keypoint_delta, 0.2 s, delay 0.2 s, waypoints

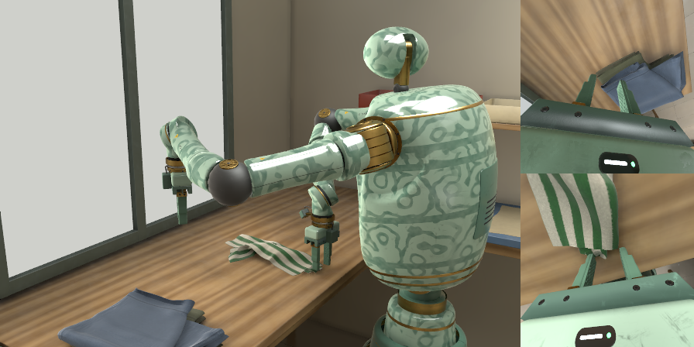R 178 664 1519, 0 100 0, 68 1 74, 44. L -199 449 1326, 0 100 0, 20 0 -98, 39. Base. Camera 685, 0 25 97, 100 1 0

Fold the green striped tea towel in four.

R500489501 L500501501 B500500500
